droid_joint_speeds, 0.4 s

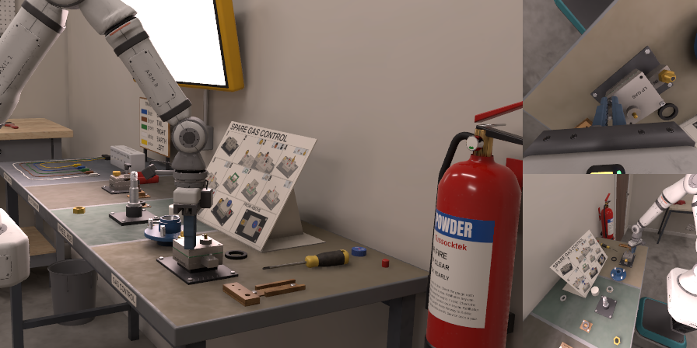R joints 29 28 119 0 33 8, 461 -218 75, 1 0 -100, 59 80 0, 7. Torso joints 543. Camera -104 -1396 465, 52 83 -18, 85 -52 3

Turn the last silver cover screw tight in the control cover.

[0.00, 0.00, 0.00, -0.03, 0.01, 2.09, 1.00, 0.000]
